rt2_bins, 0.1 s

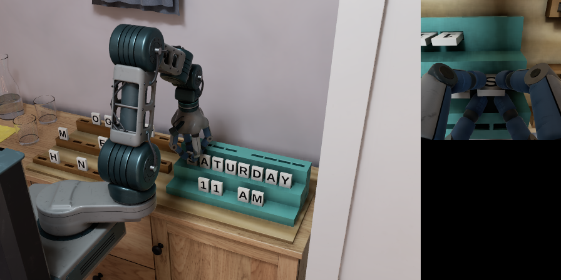R 467 -139 125, 7 0 -100, 71 71 5, 21, tips 0 -21 157, 21 0 157, 0 19 157, -20 0 157. Base. Camera -654 -722 917, 78 36 -51, 42 -91 -1

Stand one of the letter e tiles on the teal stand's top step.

0 128 128 129 128 128 128 217 128 127 128 129 128 128 128 129 128 127 128 128 128 128 128
